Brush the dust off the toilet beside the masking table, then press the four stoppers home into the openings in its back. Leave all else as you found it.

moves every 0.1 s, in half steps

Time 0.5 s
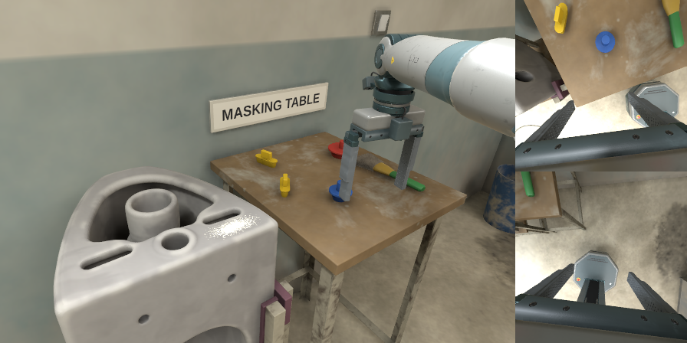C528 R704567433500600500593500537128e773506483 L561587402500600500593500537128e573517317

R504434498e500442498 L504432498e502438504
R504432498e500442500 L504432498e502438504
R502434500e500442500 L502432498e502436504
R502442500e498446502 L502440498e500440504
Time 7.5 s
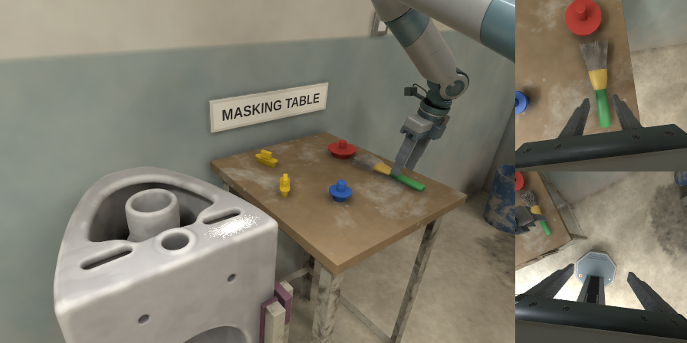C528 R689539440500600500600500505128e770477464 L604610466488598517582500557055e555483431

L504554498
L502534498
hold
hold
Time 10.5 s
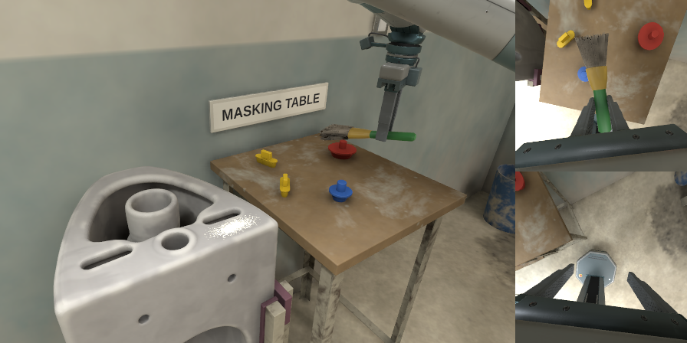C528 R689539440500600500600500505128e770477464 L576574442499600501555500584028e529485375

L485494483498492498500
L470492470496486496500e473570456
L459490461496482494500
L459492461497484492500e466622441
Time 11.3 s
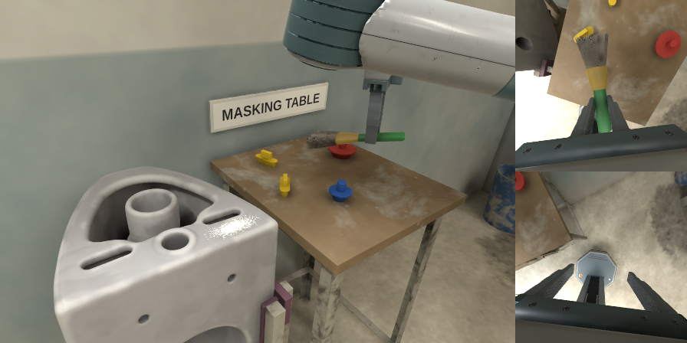C528 R689539440500600500600500505128e770478464 L566572434505600498543499590028e523504361

L470492470496488496500
L468492468496486496500
L451490454497480492500
L427486434495470486500
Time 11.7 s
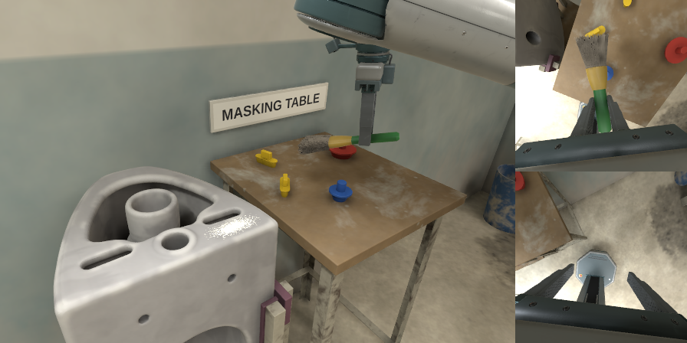C528 R689539440500600500600500505128e770478464 L561572429509600496535500594028e525496353

L404480417495460482500
L391476406495454480500
L385476401497452480500
L385476401497452480500
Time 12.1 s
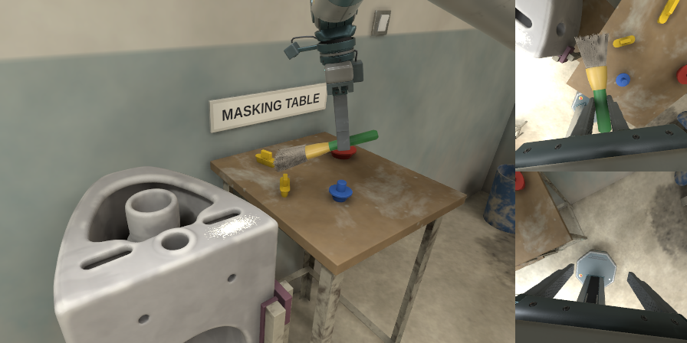C528 R689539440500600500600500505128e770478464 L544569415521598498512499599028e533483336

L385478403498452478500
L385478403500452478500
L383476403500452478500
L383476403502454478500
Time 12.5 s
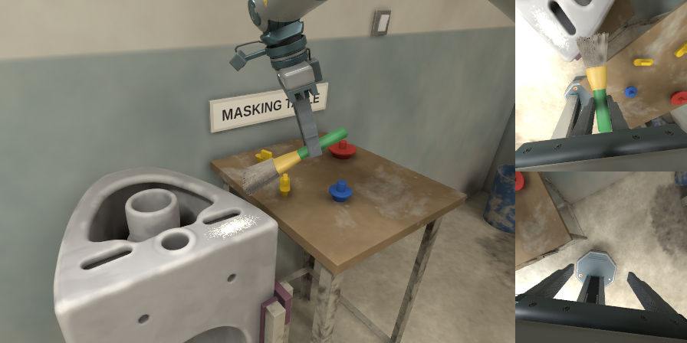C528 R689539440500600500600500505128e770478464 L526566400534594505486500599028e539480324

L383476405504454478500
L385476405506454478500
L383476407507452480500
L383476407507452480500
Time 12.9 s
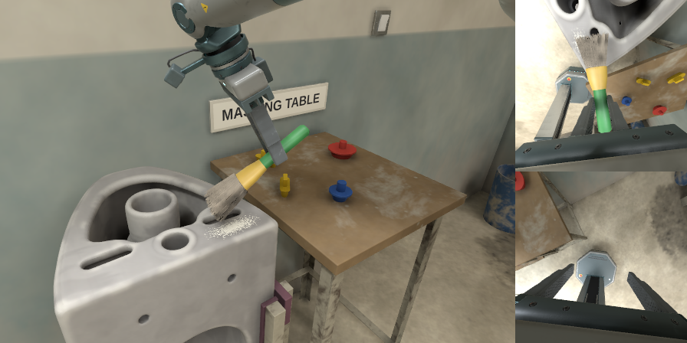C528 R689539440500600500600500505128e771478464 L508562386542589518462499593028e540483318

L394484416507456482500
L409496429507462484500
L437522451505472488500
L466550473
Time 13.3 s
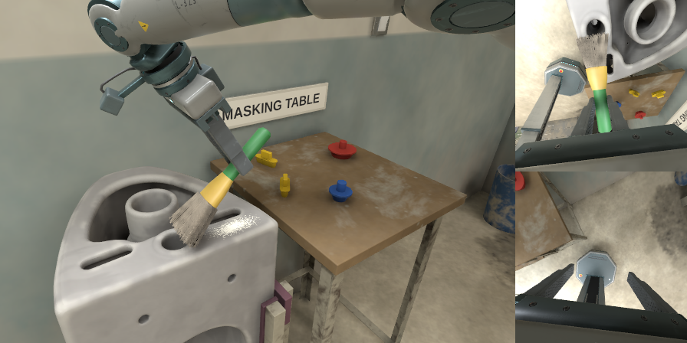C528 R689539440500600500600500505128e771478464 L494563375545584530444500583028e538489317

L493558491
L512550505500496500500e495532490
L531530518e502530478
L546516527e508518473
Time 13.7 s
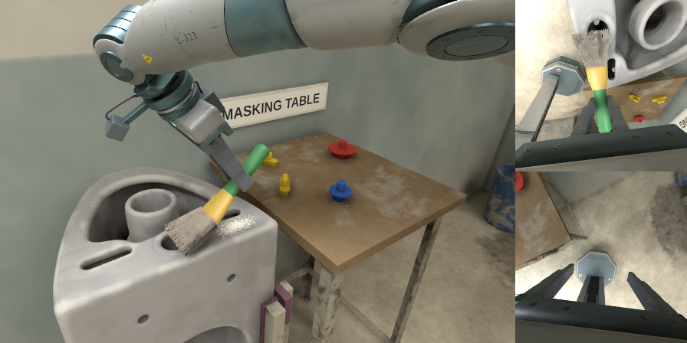C528 R690539440500600500600500505128e771478464 L495570377544584531442500582028e537494316

L565504541
L582498554
L592496563
L595494565
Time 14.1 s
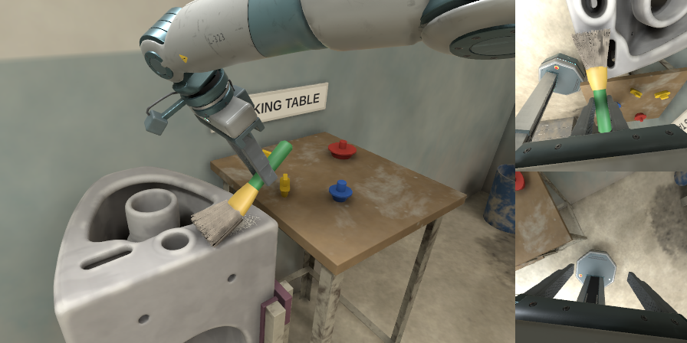C528 R689539440500600500600500505128e771478464 L507571385544584531442500582028e540492311

L597496565
L596496563
L596498561
L596496561
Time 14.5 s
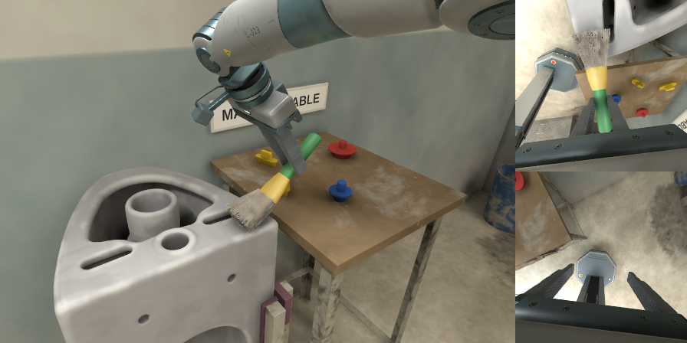C528 R689539440500600500600500505128e770478464 L521571395544584531442500582028e542489310

L586478556
L573454547
L557434536
L544426525
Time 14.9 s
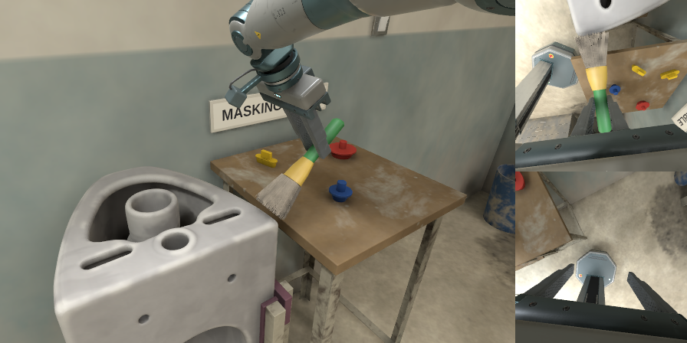C528 R689539440500600500600500505128e770478464 L532564403544584531442500582028e543485311

L529440516
L518462507
L508480503
hold
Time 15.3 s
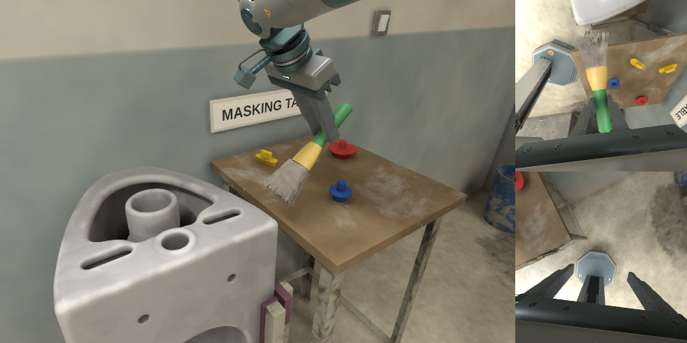C528 R689539440500600500600500505128e770478464 L534559404544584531442500582028e545483311

hold
hold
L516500507498510504500
L529506516495520508500
L544512527493532514500
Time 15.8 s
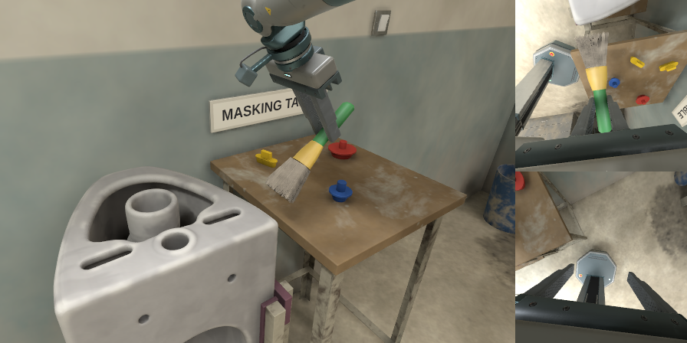C528 R689539440500600500600500505128e770478464 L536559405544585529445500584028e544483312

L555516536491540517500
L561516541490544521500
L565516543492548521500
L565516545494548522500
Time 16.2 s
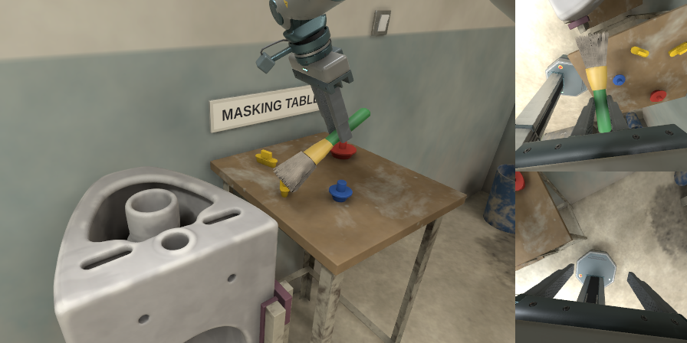C528 R689539440500600500600500505128e770478464 L544561412540590515465500594028e539481321

L563516545496548522500
L563516547496548524500
L563516547498548524500e460532585
L563516549500548524500
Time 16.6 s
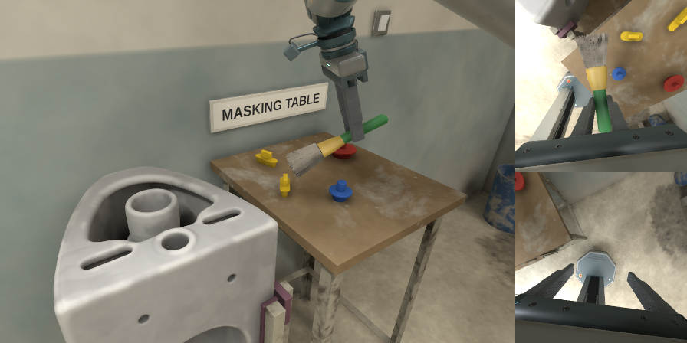C528 R689539440500600500600500505128e770478464 L553564419531595503491500600028e534483334

L562516551502548524500
L562516551504548524500
L560514551504548522500
L557512546507544521500
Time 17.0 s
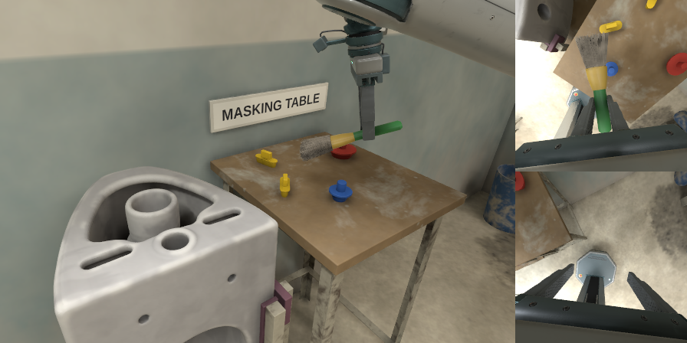C528 R689539440500600500600500505128e770477464 L563567427518598497517500599028e527492348

L551512542507538519500
L546510535507534517500e469660600
L536510529505528512500
L530508526505524510500
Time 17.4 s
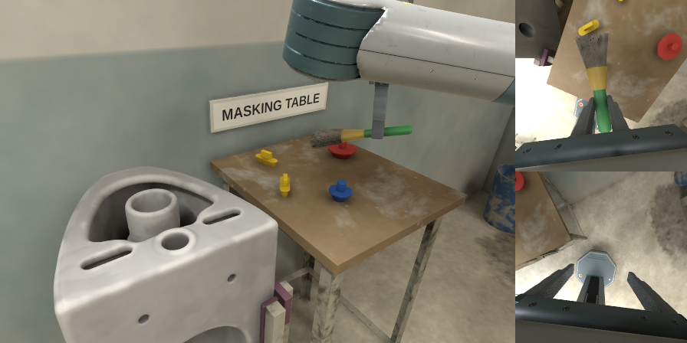C528 R689539440500600500600500505128e770477464 L570569434508600497536500593028e522512362

L524506524505520508500
L524504522505518510500
L527502520505518510500
L528502522505520510500e520562578
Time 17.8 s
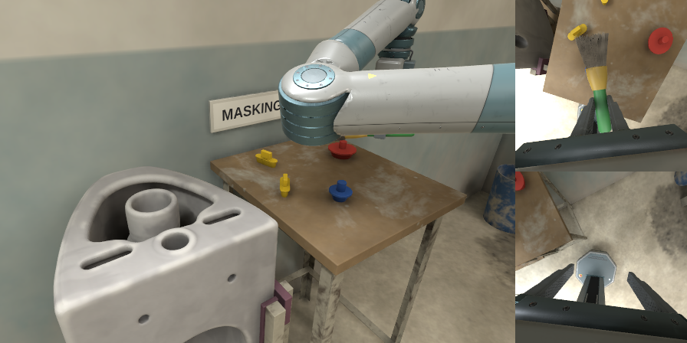C528 R689539440500600500600500505128e770477464 L573570438504600499545499589028e523536376

L528504522505522510500e517532565
L523502518e513512547
L513500509502510504500e508504529
Le503502510
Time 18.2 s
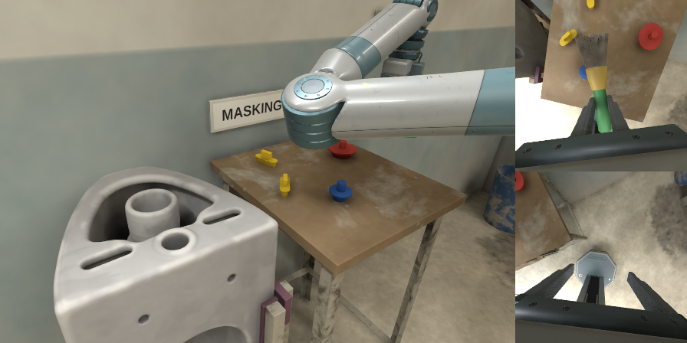C528 R689539440500600500600500505128e770477464 L577571441499600501554500584028e525540384

hold
L502498498
hold
L506498500502502502500e503502510
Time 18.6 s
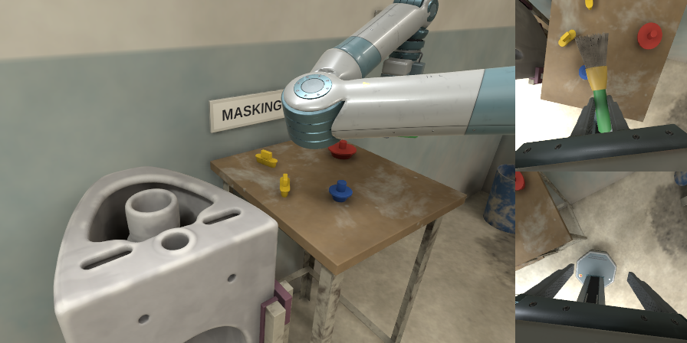C528 R689539440500600500600500505128e770477464 L577571441499600501554500584028e525540385

L521504516502508504500e508504533
L540512531505516508500e516508559
L564524555507524511500e529516594
L583536572511532513500e540522613
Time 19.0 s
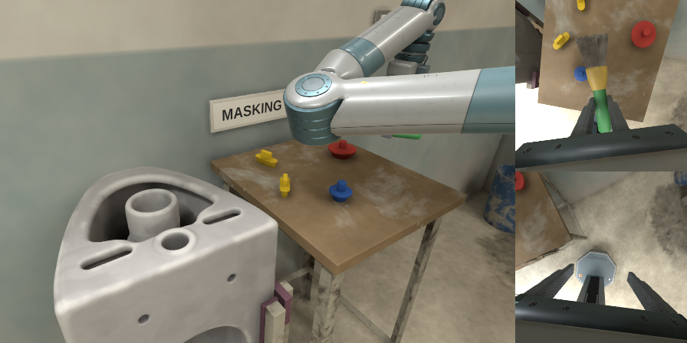C528 R689539440500600500600500505128e770477464 L581573445496600503560500580028e527541392

L592550581513536513500e544518614
L592564581513536513500e546510606
L585580572513534513500e538502585
L576596564513530511500e533500567
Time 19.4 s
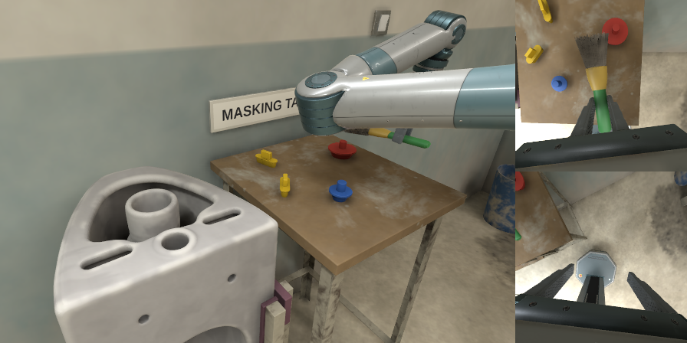C528 R689539440500600500600500505128e770477464 L595583458490599510573501568028e534543409

L560612551511526509500e527518544
L547622540510520505500e526542526
L532628526506514502500e518554507
L519624515
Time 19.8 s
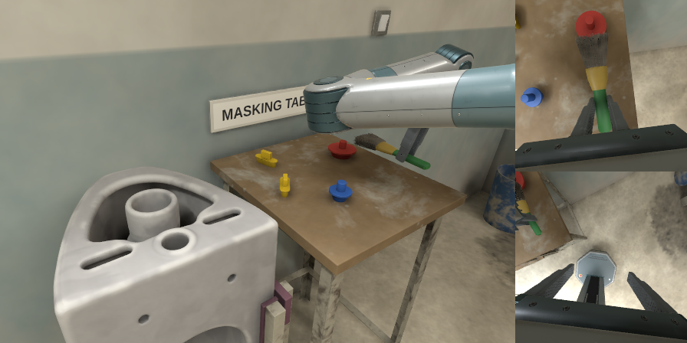C528 R689539440500600500600500505128e770477464 L603600465487598516581501559028e538548415

L510604505504504500500
L506578498
L502546496
L502522498
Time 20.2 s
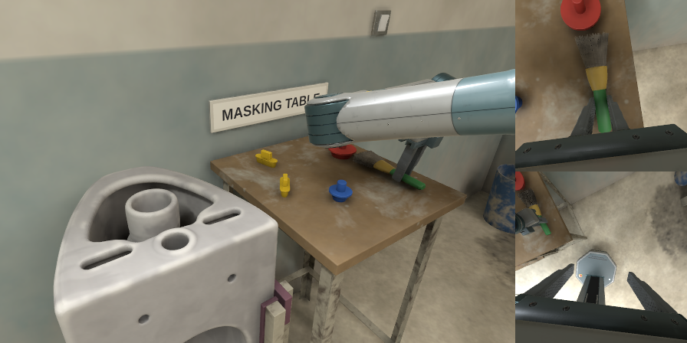C528 R689539440500600500600500505128e770477464 L604615466488598517582500557028e539554413

hold
hold
hold
L502498498500500500500
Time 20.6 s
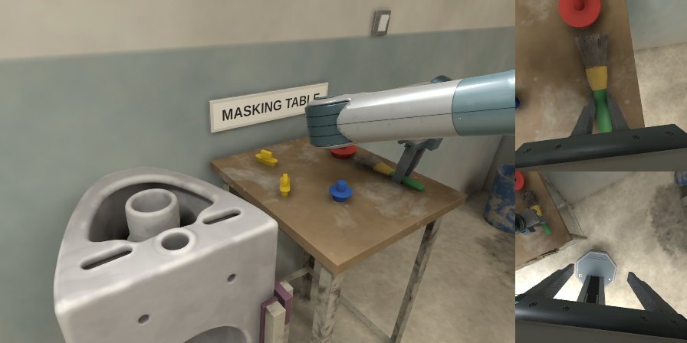C528 R689539440500600500600500505128e770477464 L604616466488598517582500557028e539554413

hold
hold
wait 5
L502498498500500500524
hold
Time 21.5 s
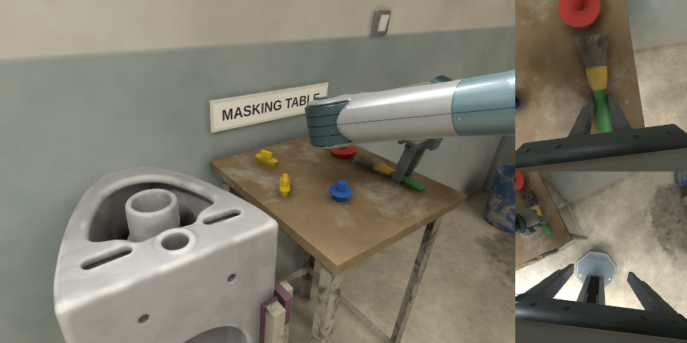C528 R689539440500600500600500505128e770477464 L604616466488598517582500557049e539554413

hold
hold
L502492498
L502468500
L500436502
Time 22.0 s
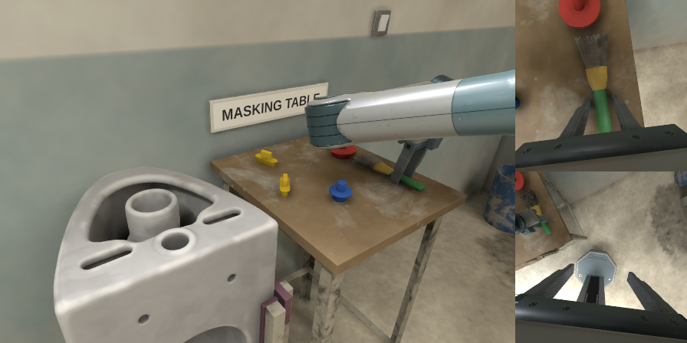C528 R689539440500600500600500505128e770477464 L604615466488598517582500557052e539554413

L491402513
L478384530496500500500
L456392555492500497500
L438412578490500493497
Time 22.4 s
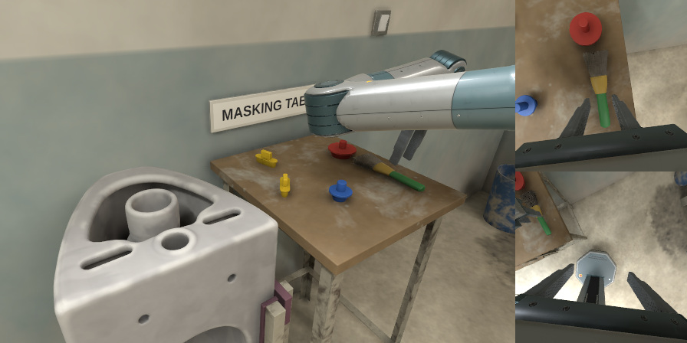C528 R689539440500600500600500505128e770477464 L601600470488598516582501557052e538547415

L421444596489498491500
L412470608489498491500
L407488613487498491500
L407498615487500491500
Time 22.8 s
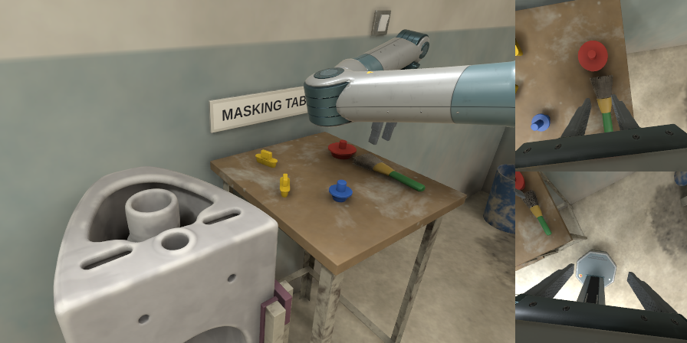C528 R689539440500600500600500505128e770477464 L588593486494599508582500558049e538543417

L407506615489500491500e530492550
L412514610490500493500e534494553
L429526587492500495500
L449534560494500498500
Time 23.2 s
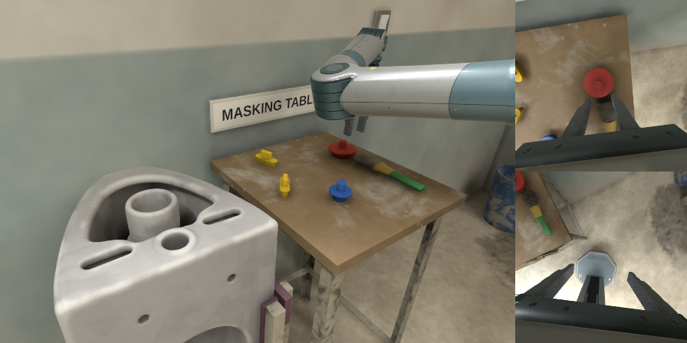C528 R689539440500600500600500505128e770477464 L574595503499600501582500558049e542542425

L471530534
hold
hold
L498500500
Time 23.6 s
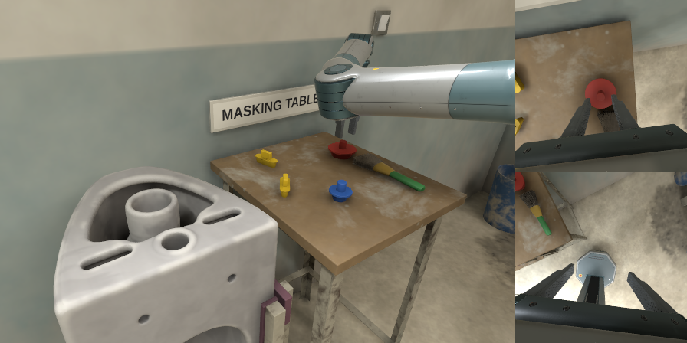C528 R689539440500600500600500505128e770477464 L570599507500600500582501558049e544543427

hold
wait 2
L502502498
L502522500
L500544500500500498500
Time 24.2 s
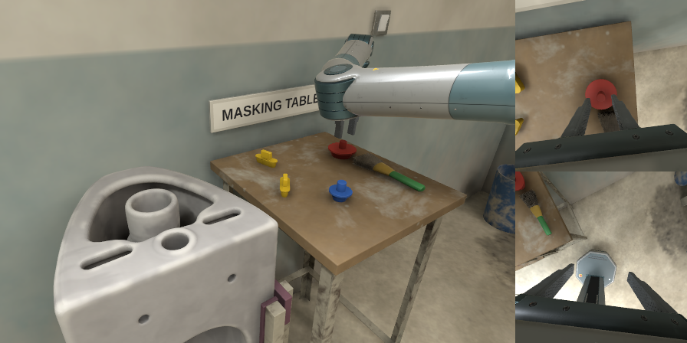C528 R689539440500600500600500505128e770477464 L570599507499600500582501558049e544543427

L500560500
L500560500
L502544498
L502524498502500500500
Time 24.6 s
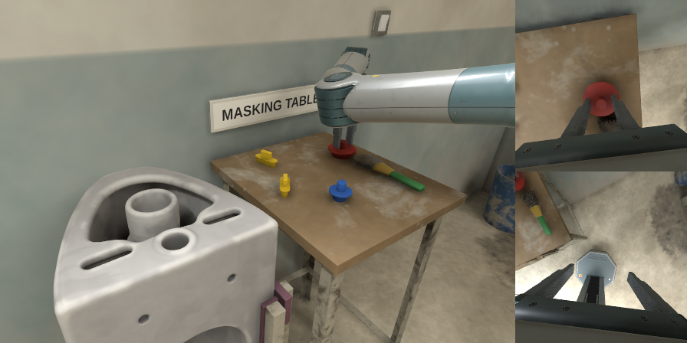C528 R689539440500600500600500505128e770477464 L570608508500600500582500558049e545547426

hold
L502500498502500500460
L502498498500500500460
L502498498500500500460
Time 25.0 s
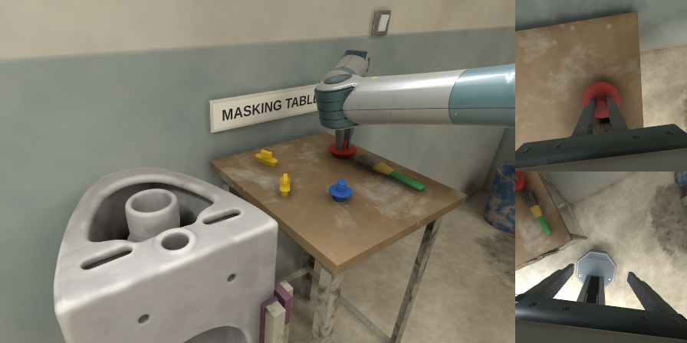C528 R689539440500600500600500505128e770477464 L570610508500600500582500558023e545548426

hold
hold
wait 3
L498472496
L493444489
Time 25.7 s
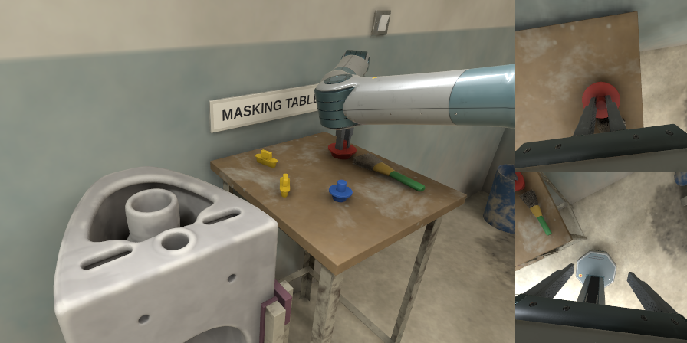C528 R689539440500600500600500505128e770477464 L570610508500600500582500558022e545548426

L478410476
L461394457
L440394437e454450446
L424404422e447452430
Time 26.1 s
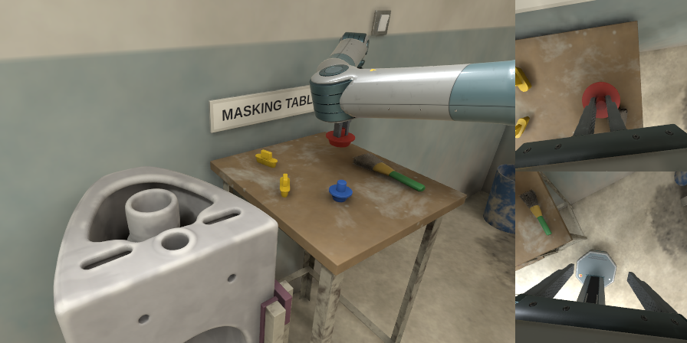C528 R689539440500600500600500505128e770477464 L565596503500600501582500558022e540542422

L412420409e444454418
L405434405
L401446400
L399456398
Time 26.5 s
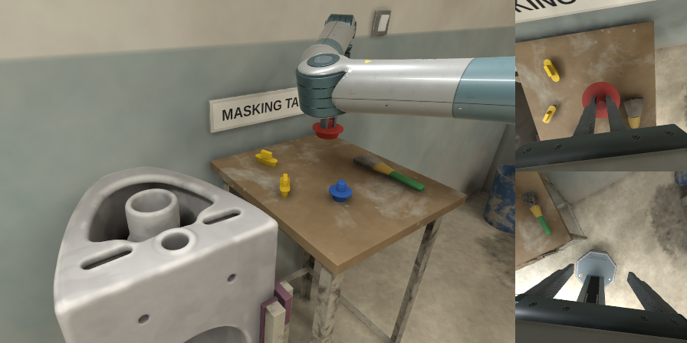C528 R689539440500600500600500505128e770477464 L550585489500600501582499558022e531535407

L395464396
L396470394
L394474394
L394478394
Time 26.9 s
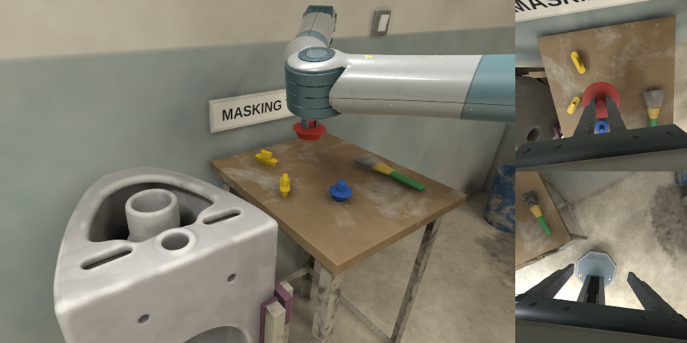C528 R689539440500600500600500505128e770477464 L534580473500600500582499558022e525530390

L394482394
L394484392
L394486394
L394486392
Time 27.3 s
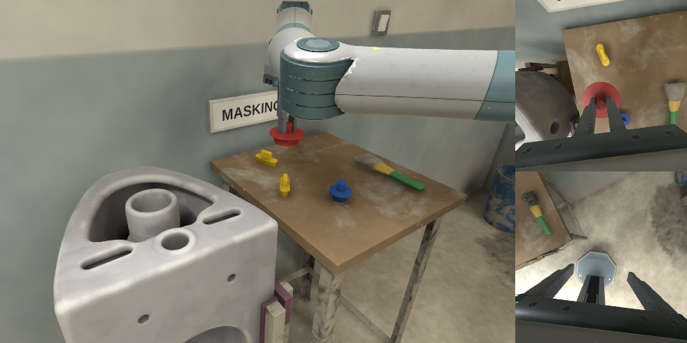C528 R689539440500600500600500505128e770478464 L518578457501600500582499558022e522524373

L394486392
L394486394
L394486394
L394486394500498502500
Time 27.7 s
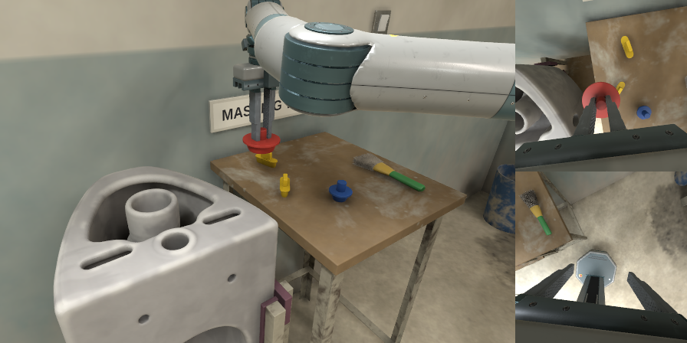C528 R689539440500600500600500505128e770478464 L501577441501600500582499558022e522518358

L394486392
L394486392e506480446
L394486392
L394486394
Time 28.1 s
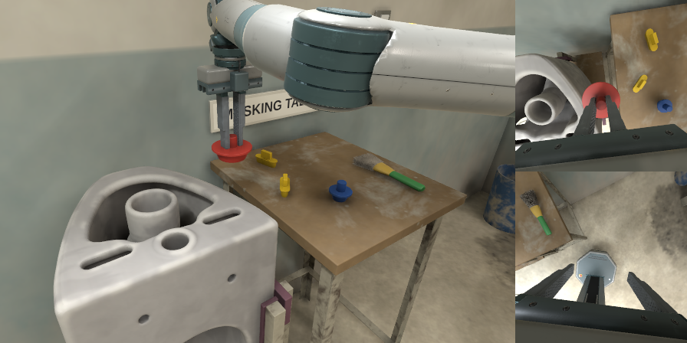C528 R689539440500600500600500505128e771478464 L484575425501600500581499558022e523514349

L394488394
L394488394
L394486392
L396488394
